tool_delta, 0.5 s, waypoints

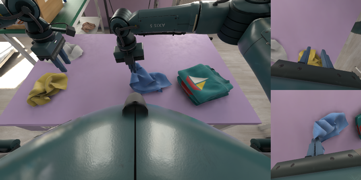R -9 379 354, 15 99 1, 99 -15 0, 2. L -289 329 333, 0 100 0, 0 0 -100, 36. Base. Head 0 57. Camera 1310, 0 84 54, 100 0 0

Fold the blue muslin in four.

R500484512500500500498 L500500500500500500500 B500500500
